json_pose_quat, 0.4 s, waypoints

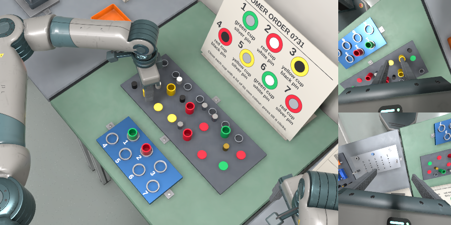R 662 38 217, 0 0 -100, 0 100 0, 128. L 467 548 84, -1 -1 -100, 0 100 -1, 42. Camera 323 -109 1267, 14 43 -89, 96 -30 1
{"right": {"position": [0.662, 0.038, 0.217], "rotation": [0.001, 0.000, -1.000, 0.001], "gripper": 0.128}, "left": {"position": [0.467, 0.548, 0.084], "rotation": [0.004, -0.001, -1.000, 0.007], "gripper": 0.042}}

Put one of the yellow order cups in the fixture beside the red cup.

{"left": {"position": [0.476, 0.579, 0.058], "rotation": [0.001, -0.001, -1.000, 0.001]}}
